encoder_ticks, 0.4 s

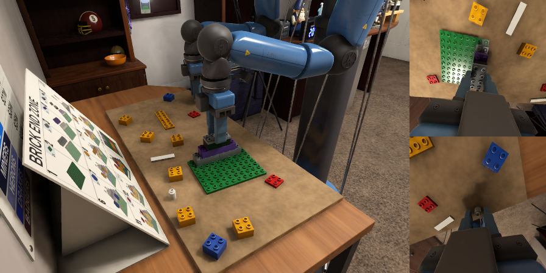R joints 3 -15 116 0 -101 12, 340 -229 42, 0 0 -100, -25 -97 0, 27. L joints -13 8 100 0 -108 6, 472 124 89, 0 0 -100, -12 -99 0, 31. Torso joints 740. Base. Camera 776 606 446, -41 -74 -54, -86 51 -4
2081,1878,3363,2048,901,2181,27,1897,2143,3181,2046,820,2120,31,740,0,0,2048

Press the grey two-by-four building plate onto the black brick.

2081,1877,3337,2048,930,2182,27,1899,2145,3177,2048,820,2118,0,740,0,0,2048
